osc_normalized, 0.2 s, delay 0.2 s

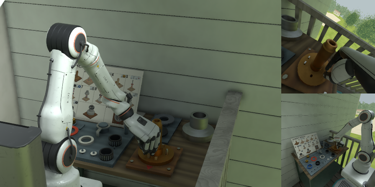R 477 -190 66, 10 -3 -99, -8 -100 2, 0, tips 21 53 177, 23 81 178, 9 64 89, -15 61 79, -31 60 72. Base. Camera -803 -580 952, 86 29 -42, 32 -95 1

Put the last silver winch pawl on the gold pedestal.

[-0.002, 0.005, -0.026, 0.000, 0.000, 0.000, 1.00, 0.000, 0.000, 0.000, 0.000, 0.000, 0.000, 0.000, 0.000, 0.000, 0.000, 0.000, 0.000, 0.000, 0.000, 0.000, 0.000, 0.000, 0.000]
